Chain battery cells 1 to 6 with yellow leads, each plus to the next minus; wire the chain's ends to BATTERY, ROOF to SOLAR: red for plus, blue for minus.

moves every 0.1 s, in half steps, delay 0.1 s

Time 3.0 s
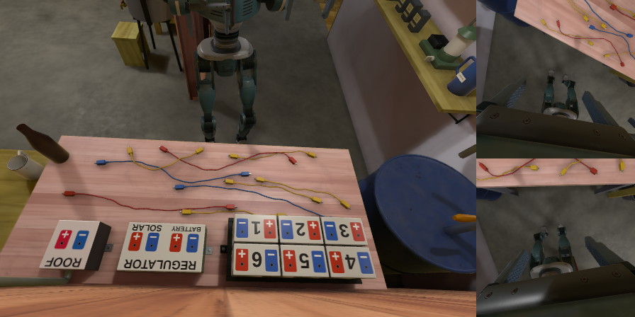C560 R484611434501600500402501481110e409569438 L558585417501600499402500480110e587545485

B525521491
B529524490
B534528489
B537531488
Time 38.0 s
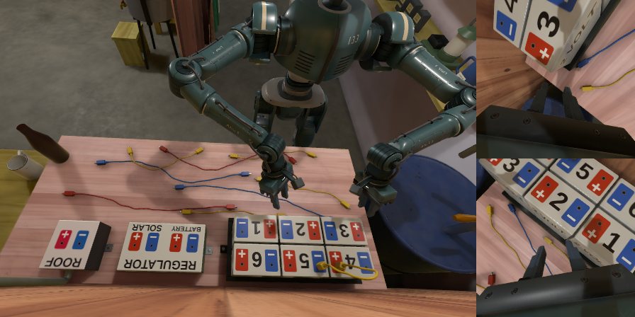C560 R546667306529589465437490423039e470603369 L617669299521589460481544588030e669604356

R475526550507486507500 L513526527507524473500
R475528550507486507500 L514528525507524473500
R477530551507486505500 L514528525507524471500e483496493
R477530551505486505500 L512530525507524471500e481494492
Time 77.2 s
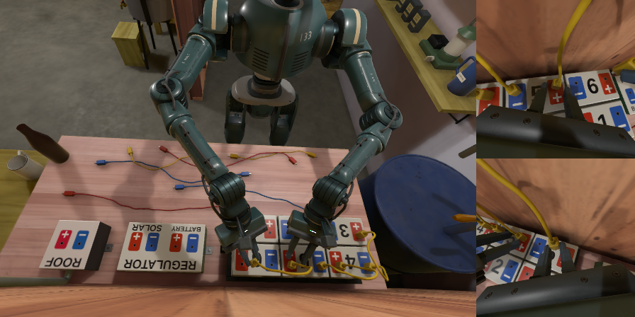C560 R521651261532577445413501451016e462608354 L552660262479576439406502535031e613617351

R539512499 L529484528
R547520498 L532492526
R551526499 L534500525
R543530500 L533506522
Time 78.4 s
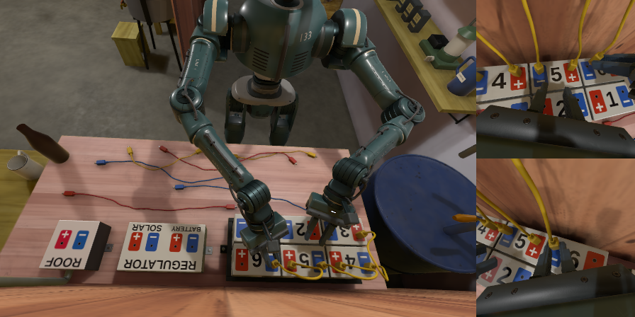C560 R536660261532577445413501451016e473613352 L565657273479576439406502535031e631618357

hold
R500510498500500502500
R500518500
R502522500
R500518500
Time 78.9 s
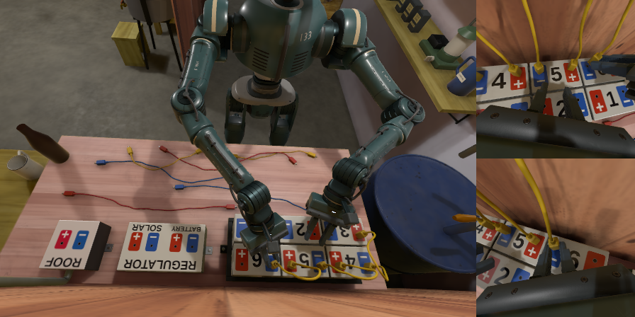C560 R536662261531577445413500451016e474613352 L565658273479576439406502535031e631618357

R497516504
R497522506
R497540504
R498560502e509520504
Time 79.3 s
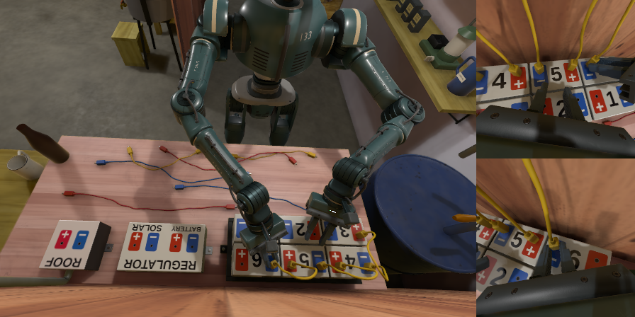C560 R536664261532576443413500451016e473615352 L565657273479576439406502535031e631618357

R496566499 L501504496500500500500
R496564499
R498540498
R498508498
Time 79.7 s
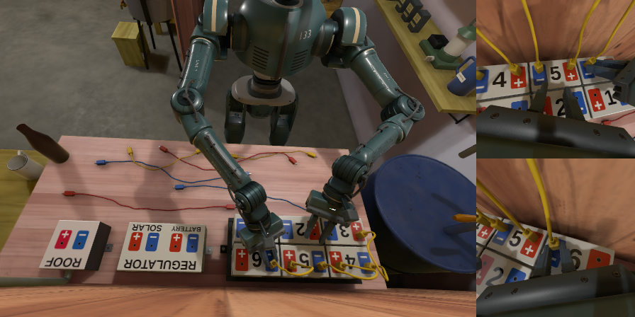C560 R536666261533574441413500451017e473616353 L565657274479576439406502535031e631618357

R500502498
R500502498
hold
hold
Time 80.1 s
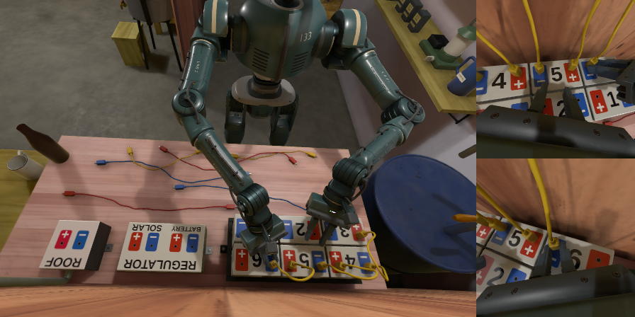C560 R536666261531577445413500451016e474615352 L565658273479576439406502535031e631618357

R500502498500500500514
hold
hold
hold
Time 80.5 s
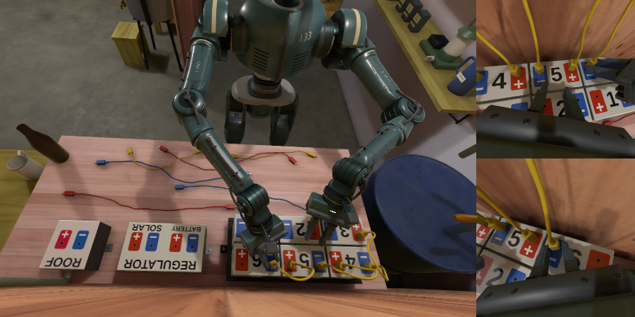C560 R536666261531577445413500451029e475615352 L565657273479576439406502535031e631618357

R500498502 L500500502500500500512
R497492504 L502502509501502496500
R495486507500500500509 L507506518503504492500
R493478515 L512512535508510487500
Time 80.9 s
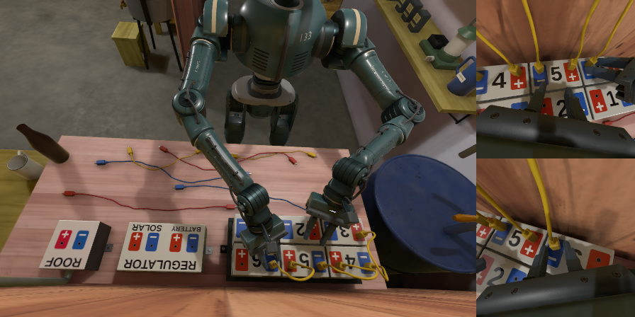C560 R536665261531577445413500451030e474615352 L565658273479577439407503535040e631618357

R491474525502498502500 L517516554513514482500e521486508
R489474537505496505500 L522520567516516477500e526480511
R487480548507494507500 L527524576519520473500
R487490561509492508500 L528526578521520473500
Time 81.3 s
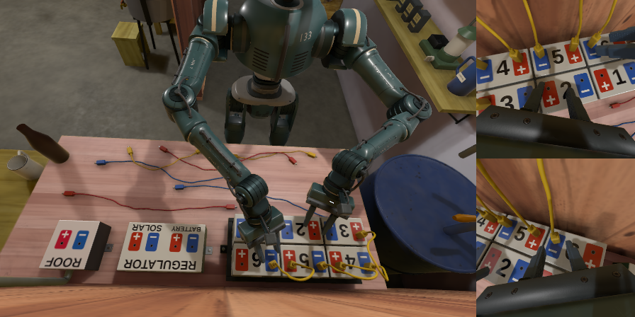C560 R534660266531578446414499450039e468611353 L568661284484584448411511544043e635615359

R488498567509490508500e455482512 L528526580521520473500
R489508571509490508500e454484516 L528526580520520471500
R491512574509492508500 L526526578520522471500
R491518574508492510500 L526526578521522473500
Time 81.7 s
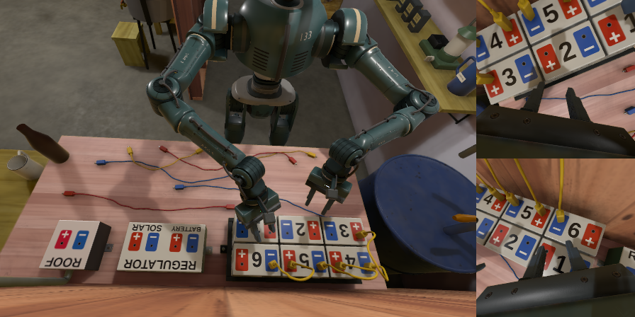C560 R531659280529583452417497444039e458608356 L574666301495592462422520559043e640613361

R491522574510492510500 L528528578521520473500
R491522572511490508500 L528526578520520471500
R491524572509490508500 L526526578520520471500
R491528572509492508500e475496512 L526528578519520473500
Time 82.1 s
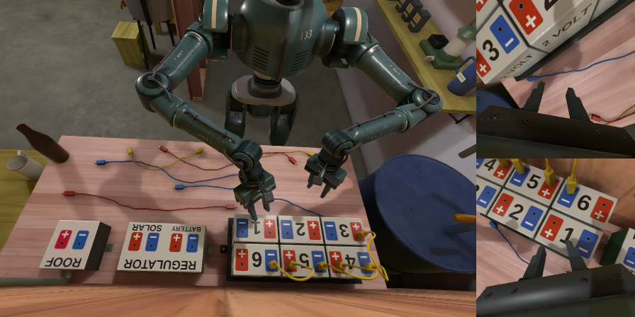C560 R529663295527588460421496439039e451608359 L580672317510597476437525573043e642613362

R493530570511492508500 L526530578521520473500e498500498
R494530568511492508500 L529528576521520471500
R492530568509490508500 L527526576520520471500
R492536568509490506500 L527532576519520473500
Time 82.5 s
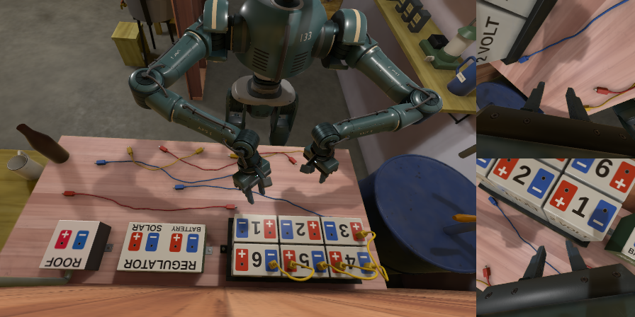C560 R527669310523591467425495434039e446607361 L585677334526596487454524585043e641613362

R494536568511492506500 L525532576519520473500
R494538568511492508500 L525532576519522473500e474498485
R494536566511490508500 L525532574519522473500e465484479
R492538566511490508500 L528534572519520473500e459490478
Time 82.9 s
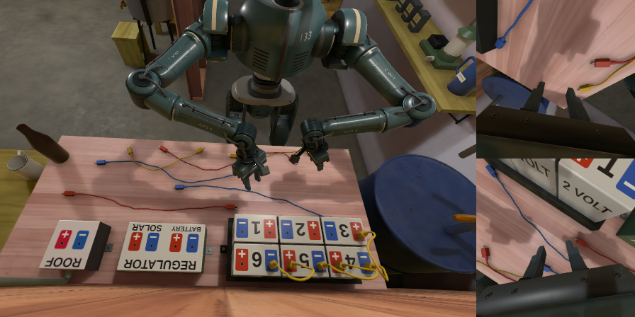C560 R525677325521594475430496429039e443610363 L591684350544590495472519594043e638615360

R492540564509492506500 L526538572519518473500e461510481
R494542564509492506500 L524540569519520473500
R495540562511492506500 L521540563519518475500
R495540558511492506500 L517540550516514481500
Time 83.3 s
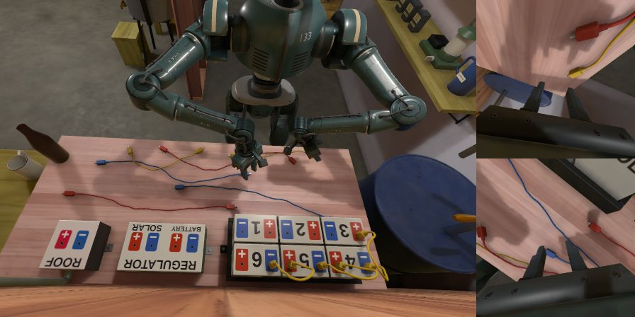C560 R524685339517597482435498424039e442613364 L596692366560580499490509599043e630616356

R495536550507492505500e506512499 L512534535511510486500
R495528538505494505500 L507524520506506491500
R498518524504496503500 L502514509503504496500
hold
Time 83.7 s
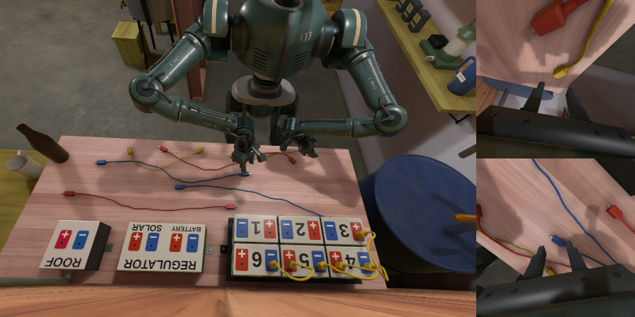C560 R523692349514598489439500421039e443616364 L599699374569572500499502600043e624624356

R499502504 L500502500500500500500
hold
hold
hold
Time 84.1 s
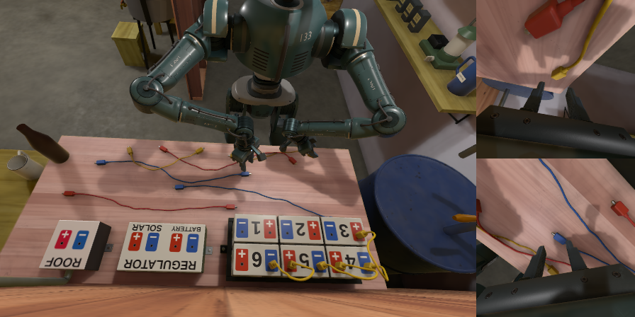C560 R522693351514598489440500420039e443617364 L599700374570572500499501600043e623625356

L502516500500498500500
L502534498502494500500
L502540498
L500534500
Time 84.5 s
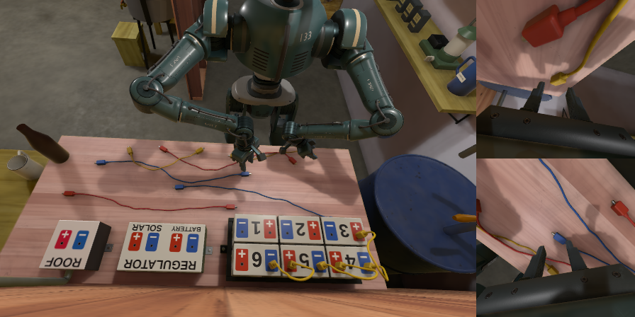C560 R522693351514599490440500420039e443617364 L599705374570572502497500600043e623626356

L500522502
L500512500
hold
hold
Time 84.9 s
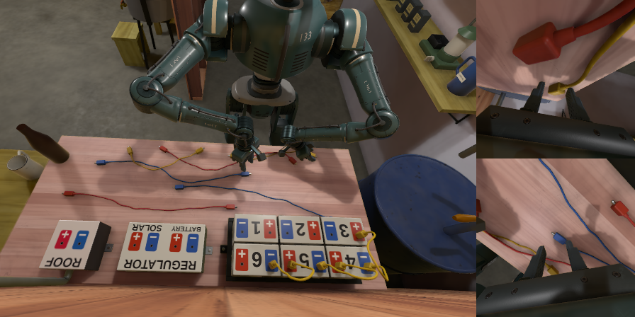C560 R522693351514598490440500420039e443617364 L599709374570572502497500600042e622629357

L500502500500500500460
L500502500500500500460
L500502500500500500460
L502502502500500500466
hold
